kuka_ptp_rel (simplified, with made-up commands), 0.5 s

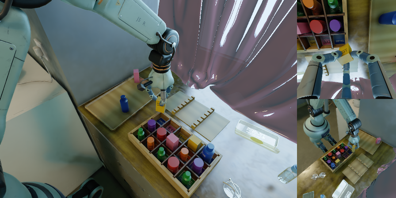R joints 8 22 97 4 48 -59, 494 -63 126, 4 2 -100, 67 74 4, 27, tips 0 -22 146, 18 10 146, -19 11 146. Torso joints 149. Base. Camera 102 -340 573, 55 48 -68, 64 -77 -3

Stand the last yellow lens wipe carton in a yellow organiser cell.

PTP_REL {A1 11.22, A2 -0.27, A3 1.47, A4 2.69, A5 -0.53, A6 6.15}
GRIP(11.7)
